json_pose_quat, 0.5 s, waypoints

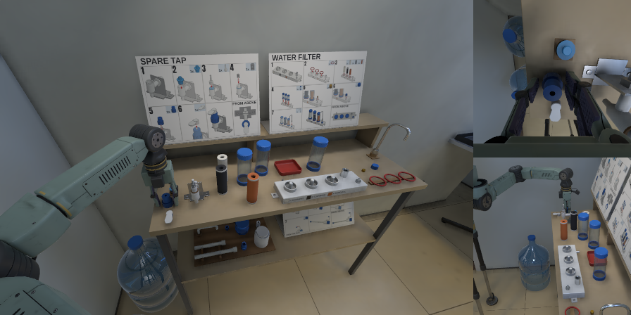R 744 102 24, 0 0 -100, 1 -100 0, 48. Base. Camera 242 -22 517, 80 -20 -57, -25 -97 0
{"arm": {"position": [0.744, 0.102, 0.024], "rotation": [0.001, 1.000, 0.003, 0.001], "gripper": 0.048}, "base": [0.000, 0.000, 0.000]}

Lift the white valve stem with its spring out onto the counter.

{"arm": {"position": [0.739, 0.085, 0.128], "rotation": [-0.001, 0.995, 0.003, 0.103], "gripper": 0.026}}
